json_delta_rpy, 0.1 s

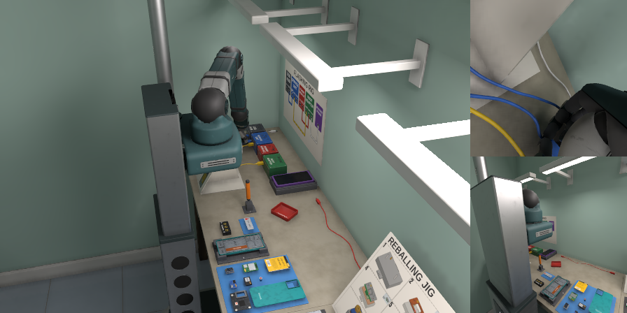R 313 567 24, 35 -9 -93, -8 99 -13, 0, tips 19 36 105, 19 53 107, 7 44 71. Base. Camera -141 -1260 1095, 18 83 -52, 97 -23 -3

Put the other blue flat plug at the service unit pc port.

{"arm": {"position": {"x": 1.9, "y": -0.7, "z": 0.7}, "thumb": {"thumb_x": 0.5, "thumb_y": 2.1, "thumb_z": -0.5}, "middle": {"middle_x": 0.1, "middle_y": 0.1, "middle_z": -1.7}}, "base": {"forward": -0.1, "left": 0.0, "turn_left": 0.0}}
